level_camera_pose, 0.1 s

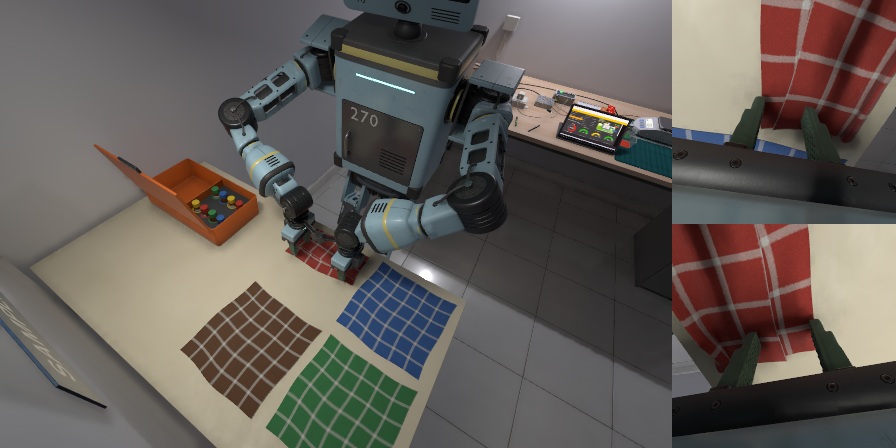R -74 805 625, 2 100 5, -54 5 -84, 55. L 76 804 529, 2 100 4, 55 -5 84, 41. Base. Camera 831, 4 74 67, 100 -6 0
R482701406502600505446505416055 L519701382502600504555495584041 B500500500

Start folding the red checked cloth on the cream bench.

R482703407502600505446505416055 L519703382502600504554495584041
